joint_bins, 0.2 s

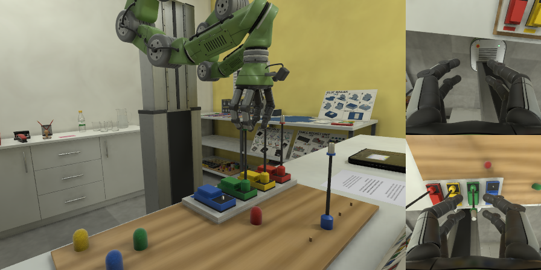R joints -7 -40 84 60 129 137 -128, 402 -158 982, -6 0 -100, -12 -99 1, 35, tips 19 -26 146, 18 25 146, -18 26 147, -18 -26 147. L joints -8 -64 49 125 55 -142 151, 220 180 993, 0 0 -100, -4 -100 0, 49, tips 18 33 147, 18 -32 147, -18 -32 147, -18 32 147. Torso joints 836. Base. Camera 727 -676 1057, -68 71 -17, 72 69 -3

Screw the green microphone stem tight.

120 145 141 87 115 138 65 72 128 128 128 128 128 128 128 128 128 128 128 128 128 128 127 129 128 128 128 100 128 128 128 128 128 128 128 128 128 128 128 128 128 128 128 128
